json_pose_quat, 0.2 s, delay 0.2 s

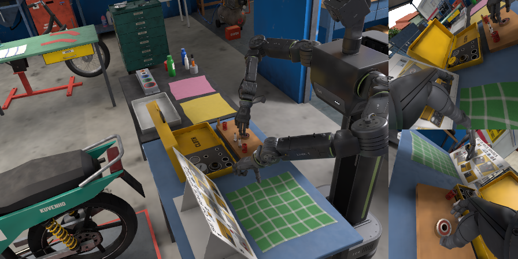R 417 -205 65, 1 0 -100, 71 70 0, 52, tips 13 7 105, 20 72 105, 5 72 105, -9 34 55, -18 33 50. L 577 142 125, 2 -1 -100, -57 82 -2, 81, tips 13 9 104, 20 -88 105, 6 -88 105, -8 -34 56, -18 -33 51. Base. Camera 968 960 993, -20 -80 -57, -94 32 -12
{"right": {"position": [0.417, -0.205, 0.065], "rotation": [0.003, 0.386, 0.923, 0.001], "gripper": 0.052, "thumb": [0.013, 0.007, 0.105], "index": [0.020, 0.072, 0.105], "middle": [0.005, 0.072, 0.105], "ring": [-0.009, 0.034, 0.055], "little": [-0.018, 0.033, 0.050]}, "left": {"position": [0.577, 0.142, 0.125], "rotation": [0.007, -0.301, 0.953, -0.010], "gripper": 0.081, "thumb": [0.013, 0.009, 0.104], "index": [0.020, -0.088, 0.105], "middle": [0.006, -0.088, 0.105], "ring": [-0.008, -0.034, 0.056], "little": [-0.018, -0.033, 0.051]}, "base": [0.000, 0.000, 0.000]}

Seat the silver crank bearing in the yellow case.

{"right": {"position": [0.416, -0.205, 0.060], "rotation": [0.003, 0.386, 0.922, 0.001], "gripper": 0.053, "index": [0.020, 0.073, 0.106], "middle": [0.005, 0.073, 0.105], "little": [-0.017, 0.033, 0.050]}, "left": {"index": [0.020, -0.087, 0.105]}}
